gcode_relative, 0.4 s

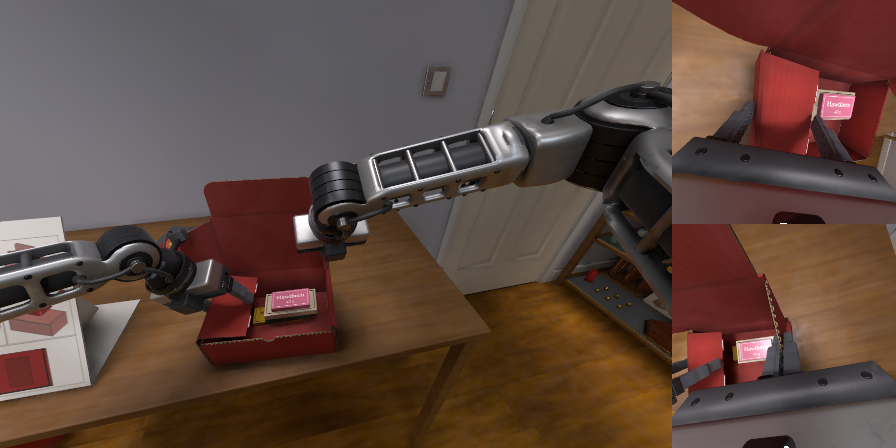R 491 -96 178, 53 -4 -85, -4 -100 2, 2. L 495 107 81, 23 -38 -90, -23 -92 33, 80. Base. Head -14 34. Camera 126 -22 493, 80 -20 -56, -25 -97 0

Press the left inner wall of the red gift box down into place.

T1 G91 G1 X0.0 Y0.0 Z0.0 A0.0 B0.0 C0.0 S0.0
T2 G91 G1 X5.9 Y-6.4 Z-11.6 A14.5 B-3.4 C4.4 S80.0
